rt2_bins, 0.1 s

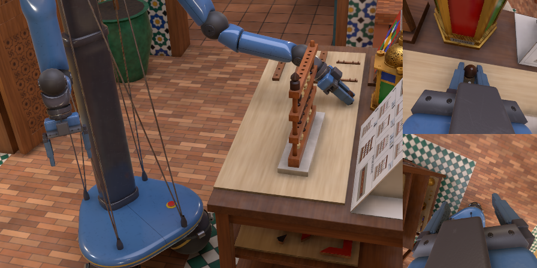R 417 -358 968, 27 -11 -96, -39 -92 0, 94. L 678 554 879, 61 42 -67, 57 -82 0, 26. Base. Camera 1723 -819 1890, -68 48 -55, 62 78 -8

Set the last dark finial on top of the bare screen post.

0 128 128 128 128 128 128 0 128 128 134 128 128 128 255 128 128 128
